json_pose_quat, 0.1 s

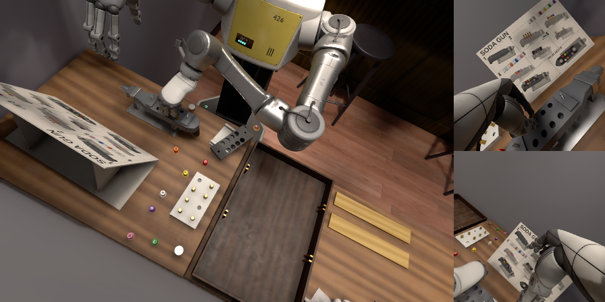R 514 -258 374, 0 0 -100, 100 0 0, 104, tips 9 -10 133, 25 112 135, 7 113 135, -11 113 131. L 492 -169 112, 4 -1 -100, -95 31 -4, 1, tips 16 -38 134, 19 -62 136, 7 -49 68, -11 -47 60. Base. Camera 882 40 766, -46 1 -89, -34 92 19
{"right": {"position": [0.514, -0.258, 0.374], "rotation": [0.002, -0.707, -0.707, 0.001], "gripper": 0.104, "thumb": [0.009, -0.010, 0.133], "index": [0.025, 0.112, 0.135], "middle": [0.007, 0.113, 0.135], "ring": [-0.011, 0.113, 0.131]}, "left": {"position": [0.492, -0.169, 0.112], "rotation": [0.010, -0.589, 0.808, -0.016], "gripper": 0.001, "thumb": [0.016, -0.038, 0.134], "index": [0.019, -0.062, 0.136], "middle": [0.007, -0.049, 0.068], "ring": [-0.011, -0.047, 0.060]}, "base": [0.000, 0.000, 0.000]}

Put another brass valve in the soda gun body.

{"right": {"rotation": [0.001, -0.707, -0.707, 0.001]}, "left": {"position": [0.492, -0.170, 0.117], "rotation": [0.010, -0.589, 0.808, -0.015], "thumb": [0.017, -0.038, 0.133], "ring": [-0.011, -0.047, 0.061]}}
